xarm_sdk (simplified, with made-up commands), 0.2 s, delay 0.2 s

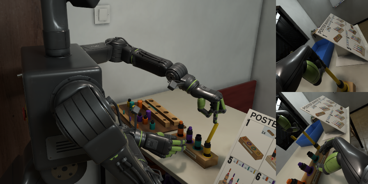R 440 86 846, 92 26 -28, 27 -96 -1, 32, tips 15 23 124, 23 70 126, 6 71 126, -10 40 66, -21 39 60. L 548 20 943, 20 -32 -92, -59 71 -38, 0, tips 21 -44 80, 18 -43 123, 6 -44 74, -10 -40 66, -23 -38 60. Base. Camera -63 -747 1405, 35 87 -36, 93 -37 2
right.set_servo_cartesian([439.7, 86.1, 846.4, -178.8, -73.8, 14.8])
right.set_gripper_position(285)
right.move_thumb(15.0, 23.3, 124.3)
right.move_index(23.4, 70.4, 125.6)
right.move_middle(6.0, 70.5, 125.5)
right.move_ring(-9.9, 40.1, 66.4)
right.move_little(-21.3, 39.0, 59.7)
left.set_servo_cartesian([548.3, 20.1, 942.9, -157.8, -2.8, -141.3])
left.set_gripper_position(0)
left.move_thumb(21.1, -43.8, 80.4)
left.move_index(18.0, -43.1, 122.8)
left.move_middle(5.8, -44.0, 74.1)
left.move_ring(-10.3, -39.8, 66.4)
left.move_little(-22.5, -38.5, 59.6)
base.move(0.0, 0.0, 0.0)

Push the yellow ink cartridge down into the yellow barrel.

right.set_servo_cartesian([440.4, 86.8, 845.9, -178.8, -73.7, 14.7])
right.set_gripper_position(286)
right.move_thumb(15.1, 23.0, 124.3)
right.move_middle(6.0, 70.7, 125.6)
right.move_ring(-9.9, 40.1, 66.5)
right.move_little(-21.1, 39.0, 60.2)
left.set_servo_cartesian([546.3, 23.5, 929.2, -159.9, -3.1, -141.1])
left.move_thumb(21.5, -44.0, 80.9)
left.move_index(21.5, -28.2, 115.6)
left.move_middle(5.8, -43.9, 74.9)
left.move_ring(-9.9, -39.9, 66.5)
left.move_little(-22.4, -38.5, 59.8)
base.move(0.1, 0.0, 0.0)
